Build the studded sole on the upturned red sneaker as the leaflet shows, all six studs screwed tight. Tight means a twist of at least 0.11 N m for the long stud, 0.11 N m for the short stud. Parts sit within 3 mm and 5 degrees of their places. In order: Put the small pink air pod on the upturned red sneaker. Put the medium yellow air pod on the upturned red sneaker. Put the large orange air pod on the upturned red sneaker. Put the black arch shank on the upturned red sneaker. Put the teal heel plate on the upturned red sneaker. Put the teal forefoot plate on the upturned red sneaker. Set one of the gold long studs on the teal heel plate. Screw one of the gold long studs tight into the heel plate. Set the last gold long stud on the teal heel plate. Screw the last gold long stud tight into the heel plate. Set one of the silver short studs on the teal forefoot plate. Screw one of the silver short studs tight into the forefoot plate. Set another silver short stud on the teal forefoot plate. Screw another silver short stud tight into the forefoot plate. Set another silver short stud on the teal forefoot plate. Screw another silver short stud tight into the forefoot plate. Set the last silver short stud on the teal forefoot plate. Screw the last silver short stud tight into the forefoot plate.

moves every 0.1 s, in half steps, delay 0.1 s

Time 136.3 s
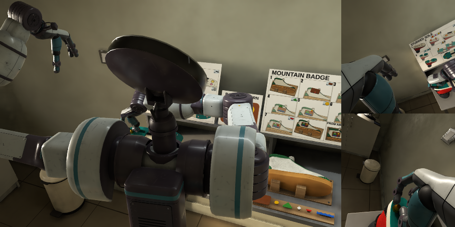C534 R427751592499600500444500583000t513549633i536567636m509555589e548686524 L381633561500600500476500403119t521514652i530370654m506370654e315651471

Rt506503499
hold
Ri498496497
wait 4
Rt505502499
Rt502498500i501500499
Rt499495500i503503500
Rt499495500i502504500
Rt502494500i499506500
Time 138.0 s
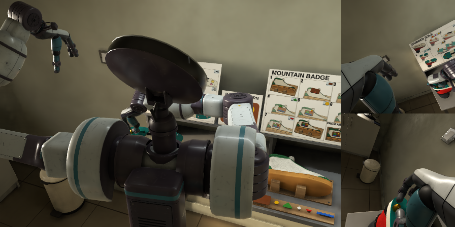C534 R427751592499600500444500583005t520540633i531575636m509555589e548686524 L381633561500600500476500403119t521514652i530370654m506370654e315651471

Ri493502499
R500500500500498500500
R500500500499492498500t501497500i499503500
R500500500499486498500
R498500501500484500500
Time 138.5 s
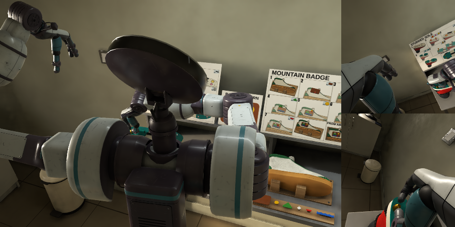C534 R427751592500600500442500582007t524538633i526578635m509554592e548686524 L381633561500600500476500403119t521514652i530370654m506370654e315651471

R498502501500486500500
R500512500
R500518500
hold
hold
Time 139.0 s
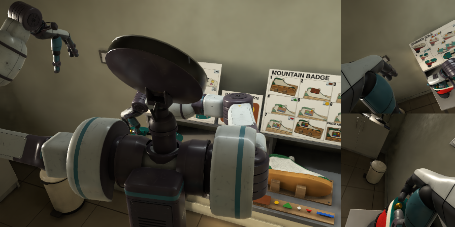C534 R427753592501600500435501576010t524536633i526580635m509554593e548687524 L381633561500600500476500403119t521514652i530370654m506370654e315651471

hold
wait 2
Rt500502500i500499500
Rt500505500i500495500
hold
Ri501495500
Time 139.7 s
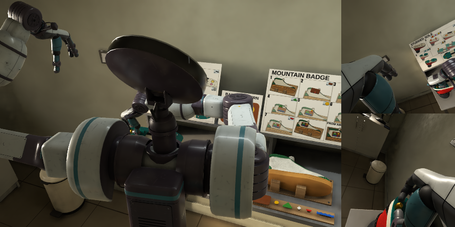C534 R427754592500600500435501576008t524538633i526578635m509554593e548687524 L381633561500600500476500403119t521514652i530370654m506370654e315651471

Rt501502500i501495500
Rt501497500i501495500
Rt501501499i501497498
R499502498i500498498m500500498
Rt500504499i500496498m500500497
